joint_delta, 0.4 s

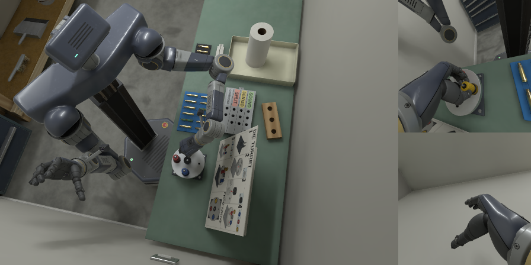R joints 8 29 12 141 1 -12 6, 351 -303 617, 82 -26 50, -52 -1 85, 96, tips 15 -12 123, 21 106 124, 4 106 125, -13 107 122, -28 104 102. L joints 36 70 -85 90 105 -82 -71, 392 59 110, 0 0 -100, 53 85 0, 17, tips 16 -31 124, 23 -64 125, 5 -63 125, -10 -40 62, -21 -39 56. Torso joints 634. Base. Camera 700 -117 1271, -26 21 -94, 75 66 -6

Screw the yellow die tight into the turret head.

R501500500502500499500500t500500500 L403528505405544378291485t501466485i498517494m501516493r500500496l500500497 B500500500
